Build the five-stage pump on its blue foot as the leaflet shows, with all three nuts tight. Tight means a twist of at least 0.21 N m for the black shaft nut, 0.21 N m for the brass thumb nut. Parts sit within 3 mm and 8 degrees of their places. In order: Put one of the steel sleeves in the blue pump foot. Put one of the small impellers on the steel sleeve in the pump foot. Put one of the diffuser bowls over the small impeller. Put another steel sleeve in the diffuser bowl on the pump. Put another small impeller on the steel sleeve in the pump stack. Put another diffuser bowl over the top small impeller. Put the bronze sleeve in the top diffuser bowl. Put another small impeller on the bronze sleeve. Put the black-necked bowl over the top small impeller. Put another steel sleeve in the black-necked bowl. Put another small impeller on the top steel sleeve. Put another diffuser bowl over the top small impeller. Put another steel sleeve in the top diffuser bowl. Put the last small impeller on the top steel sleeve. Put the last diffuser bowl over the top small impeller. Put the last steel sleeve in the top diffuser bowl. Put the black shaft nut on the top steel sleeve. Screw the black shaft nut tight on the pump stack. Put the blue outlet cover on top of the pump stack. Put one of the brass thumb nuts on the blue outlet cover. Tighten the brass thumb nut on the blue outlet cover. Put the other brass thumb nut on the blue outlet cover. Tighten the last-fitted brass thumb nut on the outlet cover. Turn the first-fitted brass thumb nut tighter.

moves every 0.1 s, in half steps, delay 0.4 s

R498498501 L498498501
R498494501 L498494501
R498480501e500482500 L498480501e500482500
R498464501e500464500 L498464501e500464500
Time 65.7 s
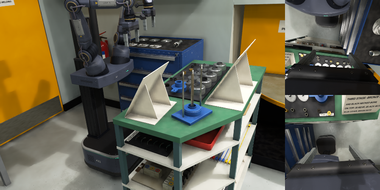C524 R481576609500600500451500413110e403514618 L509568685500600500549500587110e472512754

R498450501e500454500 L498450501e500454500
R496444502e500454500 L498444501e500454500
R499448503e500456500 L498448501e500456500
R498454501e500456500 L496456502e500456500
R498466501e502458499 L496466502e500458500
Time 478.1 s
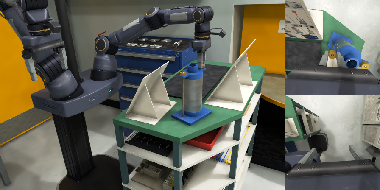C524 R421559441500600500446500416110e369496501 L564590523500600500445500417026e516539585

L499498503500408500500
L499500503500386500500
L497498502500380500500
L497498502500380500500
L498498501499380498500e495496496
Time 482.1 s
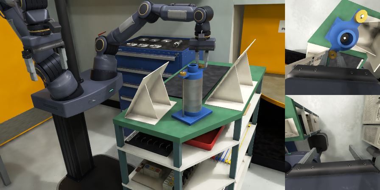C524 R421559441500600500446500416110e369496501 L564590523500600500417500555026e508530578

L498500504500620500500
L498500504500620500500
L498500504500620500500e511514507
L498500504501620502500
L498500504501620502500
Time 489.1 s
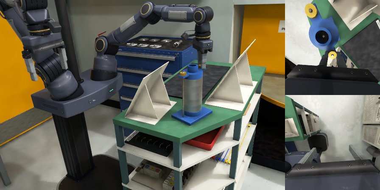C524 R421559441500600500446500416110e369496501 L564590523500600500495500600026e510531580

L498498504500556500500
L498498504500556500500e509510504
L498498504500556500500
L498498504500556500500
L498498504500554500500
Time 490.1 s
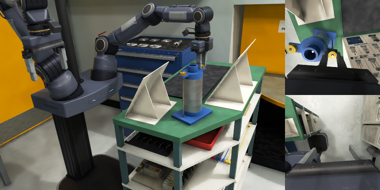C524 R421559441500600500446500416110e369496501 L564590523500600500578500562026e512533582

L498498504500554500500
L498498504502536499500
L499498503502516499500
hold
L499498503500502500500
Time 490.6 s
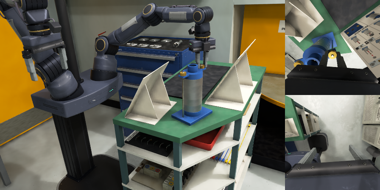C524 R421559441500600500446500416110e369496501 L564591523500600500598500518026e512534583

hold
L499498503500504500500
L499498503500524500500
L499498503500544500500
L499498503500556500500
L499498503500558500500
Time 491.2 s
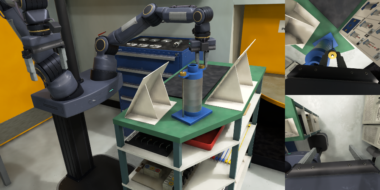C524 R421559441500600500446500416110e369496501 L564591523500600500600500506026e512534582

L499498503500558500500
L498498501500560500500e508512505
L498498501500558500500
L497498502500558500500
L498498504500558500500
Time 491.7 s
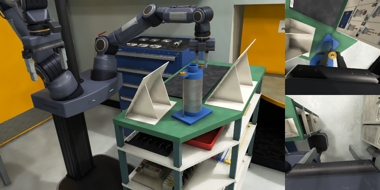C524 R421559441500600500446500416110e369496501 L564590524500600500593500464027e513535583

L497498502500554500500
L497498502500536500500
hold
hold
hold
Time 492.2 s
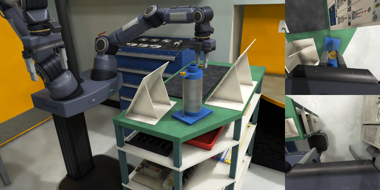C524 R421559441500600500446500416110e369496501 L564590523500600500566500425027e514536584

L497498502500504500510
hold
hold
hold
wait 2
L499492503500488500500
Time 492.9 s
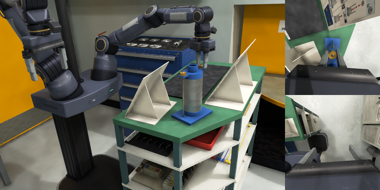C524 R421559441500600500446500416110e369496501 L564590523500600500560500420037e514536584

L499476503500470500500
L498456501498444501503
L496438500498416501500
L485440491500402500500
L467456478500394500500
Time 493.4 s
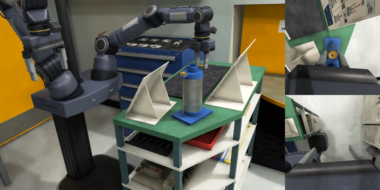C524 R421559441500600500446500416110e369496501 L564589523500600500564500423037e514536583

L454478467500398500500
L447490460500400500500
L443498458500404500500e484486482
L443500458500406500500e485490483
L442498456500402500500
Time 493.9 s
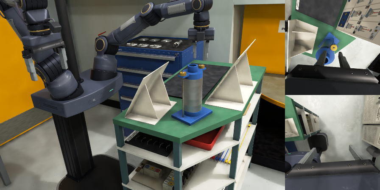C524 R421559441500600500446500416110e369496501 L560577520500600500600500491040e509531578

L442498456500402500500
L449508463500402500500
L463524474497404499500
L479538485497410499500
L490546495500420500500
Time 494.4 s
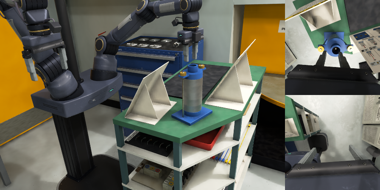C524 R421559441500600500446500416110e369496501 L544577507500600501565499576040e503527573

L496546500500432500500
L499540503500446500500
L500526504498462501500
L500512504498482501500
hold
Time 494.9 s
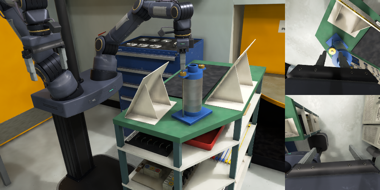C524 R421559441500600500446500416110e369496501 L539585503500600501500499600040e501525571

hold
hold
L498498501500500500460
hold
hold
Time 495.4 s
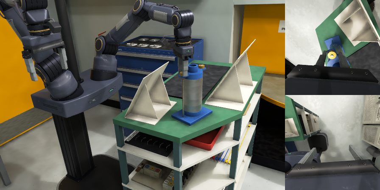C524 R421559441500600500446500416110e369496501 L539590503500600500478500597040e501526571

hold
hold
hold
L499498506500526500500
L499498506500572500500e514510508
L499498506500602500500
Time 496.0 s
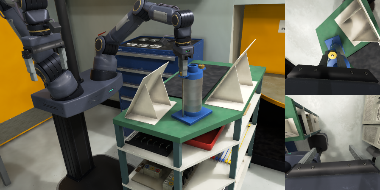C524 R421559441500600500446500416110e369496501 L539590503500600500478500597026e501526571

L498498504500604500500
L498498504500594500500
L498498504500586500500
L498498504500566500500
L499498503500544500500
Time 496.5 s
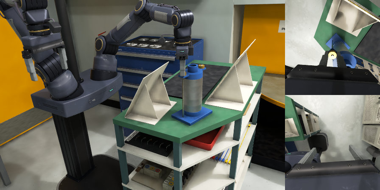C524 R421559441500600500446500416110e369496501 L539590503500600500544500590026e503527573

L498498501500526500500
L498498501500522500500
L498498501500522500500
L498498501500522500500
L499498503500494500500
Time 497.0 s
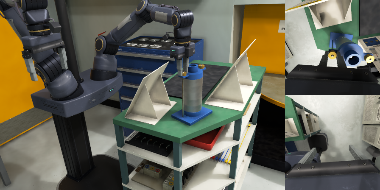C524 R421559441500600500446500416110e369496501 L539590503500600500579500562026e505528574

hold
hold
hold
hold
L498498501500522500500
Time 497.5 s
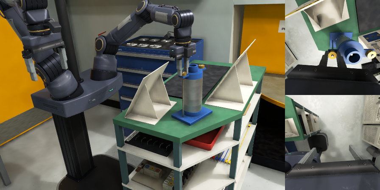C524 R421559441500600500446500416110e369496501 L539590503500600500581500559026e505528573

L498498501500546500500
L498498501500562500500
L498498501500562500500
L497498502498562501500
L497498502498564501500
L497498502500564500500
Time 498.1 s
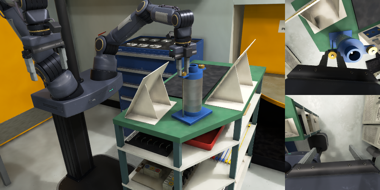C524 R421559441500600500446500416110e369496501 L539590503500600500593500537026e505529574

L497498502500564500500
L497498502500562500500
L497498502500562500500e511512503
L496498500500564500500
L495498503500562500500
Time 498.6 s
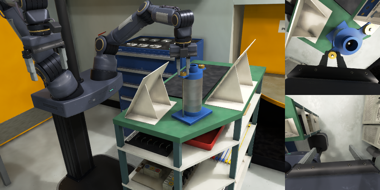C524 R421559441500600500446500416110e369496501 L540590503500600500598500479026e507530574

L495498503500540500500
hold
hold
hold
L495498503501518502500
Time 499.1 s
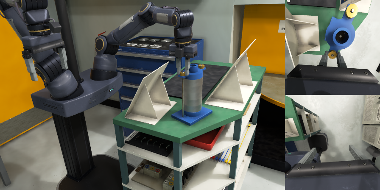C524 R421559441500600500446500416110e369496501 L540590503501600500579499439027e508532575

L495498503501538502500
L495498503501546502500
L495500503500550500500
L496500505500550500500
L496500505501546502500
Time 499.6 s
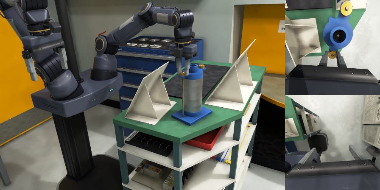C524 R421559441500600500446500416110e369496501 L540590503500600500572500430027e508532575

L496500505501532502500
hold
hold
L499498506500518500500
L499498506500538500500
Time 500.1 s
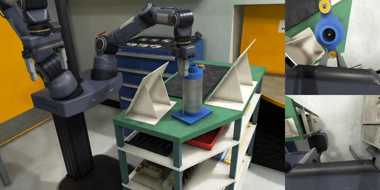C524 R421559441500600500446500416110e369496501 L539590503500600500541500409027e509533575

L499498506500546500500
L499500506501546502500e507514500
L499500506501548502500
L499500506500546500500
L498500504500532500500
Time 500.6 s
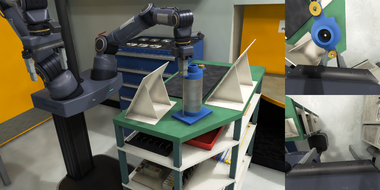C524 R421559441500600500446500416110e369496501 L539590503500600500520500402027e509533576

hold
hold
hold
L499500506500520500500
L499500506500538500500
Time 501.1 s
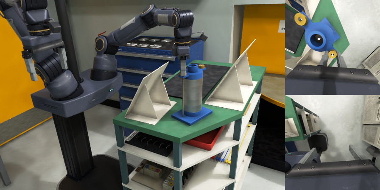C524 R421559441500600500446500416110e369496501 L539590503500600500492500400027e510535576

L500500504500546500500
L500498504500548500500
L499498503500548500500
L498498504500546500500
L498498504500532500500
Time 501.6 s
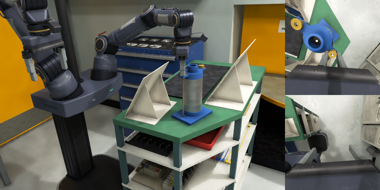C524 R421559441500600500446500416110e369496501 L539590503500600500471500404027e511535576

hold
hold
L499498503499502498510
hold
L499498503500502500500
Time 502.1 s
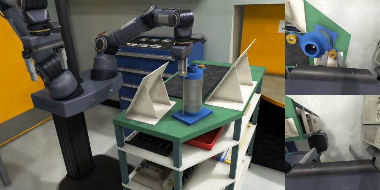C524 R421559441500600500446500416110e369496501 L539590503499600500445500416027e511536576

hold
hold
hold
L499496503500500500523
L499478503
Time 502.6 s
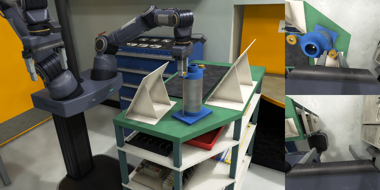C524 R421559441500600500446500416110e369496501 L539590503500600500445500417037e511536576

L499456506500500500529
L497434521e492480510
L504420549e493470535
L506426581
L493454591
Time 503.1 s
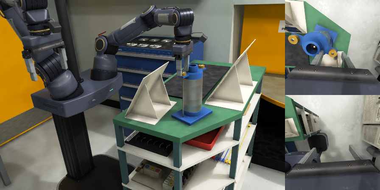C524 R421559441500600500446500416110e369496501 L538587502498600500444499417073e510535575

L489468596
L490470598
L490470598
L491470595
L491476576
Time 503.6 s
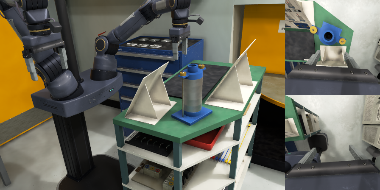C524 R421559441500600500446500416110e369496501 L538571523500600500445500417080e509525593

L493480556
L496490531
hold
hold
hold
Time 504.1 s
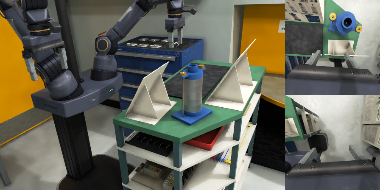C524 R421559442500600500446500416110e370496501 L536566541500600500444500417080e503517612

L498498501
hold
hold
hold
hold
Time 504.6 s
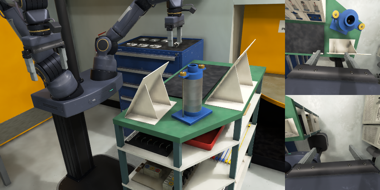C524 R421559441500600500446500416110e369496500 L536565542500600500444500417080e503517613

hold
hold
hold
hold
hold
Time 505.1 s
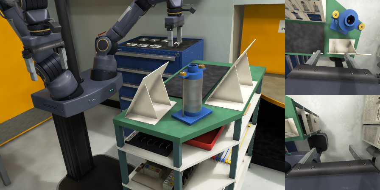C524 R421559441500600500446500416110e369496501 L536565542500600500444500417080e503517613

done
